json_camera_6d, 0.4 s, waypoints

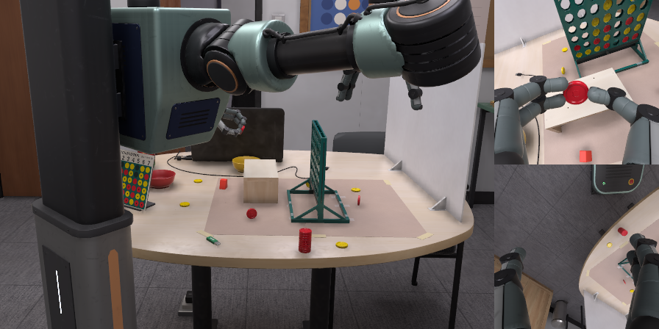R 242 -125 929, 0 96 28, -72 -19 66, 126, tips 0 -75 146, 12 74 147, -12 74 147. L -14 -115 1655, 87 50 4, -26 52 -82, 23, tips 0 21 130, 12 -17 130, -12 -20 131. Base. Camera 570, 0 -96 -28
{"right": {"position": [0.242, -0.125, 0.929], "rotation": [-0.691, 0.197, -0.695, -0.723, -0.195, 0.663], "gripper": 0.126, "thumb": [0.000, -0.075, 0.146], "index": [0.012, 0.074, 0.147], "middle": [-0.012, 0.074, 0.147]}, "left": {"position": [-0.014, -0.115, 1.655], "rotation": [0.424, -0.698, -0.577, -0.262, 0.516, -0.816], "gripper": 0.023, "thumb": [0.000, 0.021, 0.130], "index": [0.012, -0.017, 0.130], "middle": [-0.012, -0.020, 0.131]}, "base": [0.000, 0.000, 0.000]}

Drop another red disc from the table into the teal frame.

{"right": {"position": [0.242, -0.125, 0.929], "rotation": [-0.691, 0.197, -0.695, -0.723, -0.195, 0.663], "gripper": 0.126, "thumb": [0.000, -0.075, 0.146], "index": [0.012, 0.074, 0.147], "middle": [-0.012, 0.074, 0.147]}, "left": {"position": [0.122, -0.156, 1.605], "rotation": [0.165, -0.833, -0.528, -0.119, 0.515, -0.849], "gripper": 0.008, "thumb": [0.000, 0.015, 0.127], "index": [0.012, -0.014, 0.129], "middle": [-0.012, -0.014, 0.129]}, "base": [0.000, 0.000, 0.000]}
